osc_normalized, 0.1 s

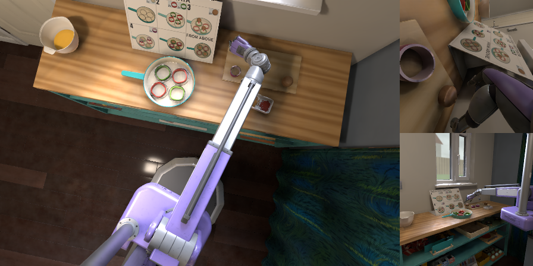R 902 137 74, 68 8 -73, -11 99 0, 52, tips 15 -1 122, 16 96 121, 6 36 87, -9 32 78, -18 32 70. Base. Camera 364 61 1105, 7 4 -100, 47 -88 0

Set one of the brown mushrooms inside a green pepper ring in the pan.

[-0.005, -0.002, -0.041, 0.000, 0.000, 0.000, -0.05, -0.004, 0.023, 0.000, -0.007, -0.019, 0.008, 0.000, 0.000, 0.000, 0.000, 0.000, 0.000, 0.000, 0.000, 0.000, 0.000, 0.000, 0.000]
